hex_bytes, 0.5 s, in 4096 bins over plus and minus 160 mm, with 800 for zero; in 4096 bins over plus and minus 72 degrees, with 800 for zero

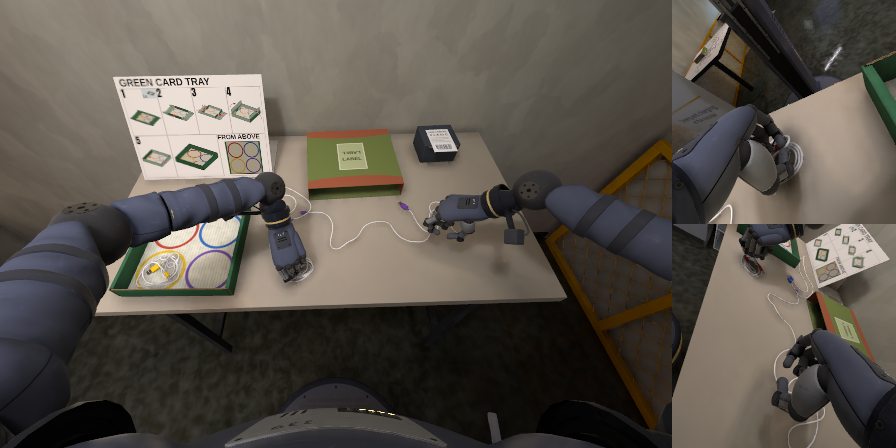R 258 564 368, 0 100 0, -92 0 40, 6, tips 17 32 106, 18 62 108, 6 44 75, -10 40 66, -21 39 59. L -128 648 319, 1 100 0, -32 0 95, 0, tips 18 -39 106, 19 -55 107, 6 -44 68, -10 -42 60, -21 -40 54. Base. Head 0 54. Camera 1461, 0 81 58, 100 0 0

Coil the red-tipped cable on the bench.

800800800800800800EF28008008008008008008008008008008008008008008007EF84483180D801AB1FFF7FE7EA7FA7FF8158018017F47D68047F87E47F97F37F3800800800800800
